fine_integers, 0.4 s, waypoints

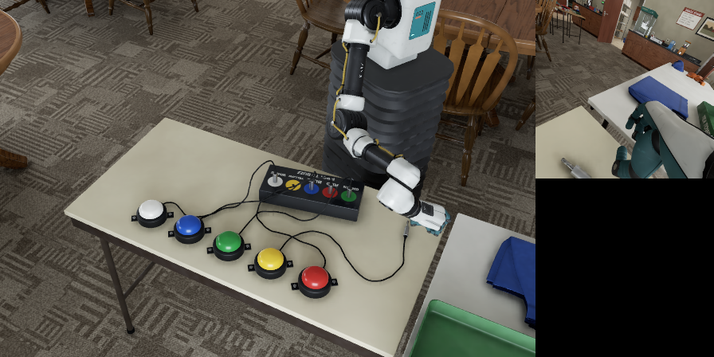R 493 -276 86, -11 26 -96, 64 76 13, 18, tips 17 24 106, 17 70 108, 7 43 74, -10 40 66, -21 39 60. Base. Camera 1182 -1265 1315, -62 39 -68, 53 85 0
49302,-27625,8619,-9858,-27559,-3129,1782,1676,2372,10626,1729,6991,10772,654,4316,7438,-985,3990,6577,-2133,3905,5972,0,0,0

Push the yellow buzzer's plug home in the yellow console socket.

44413,-28936,5049,-10492,-23823,-3417,1859,1659,2345,10604,1731,6996,10769,654,4382,7368,-1015,4076,6592,-2109,3866,5981,3,2,1
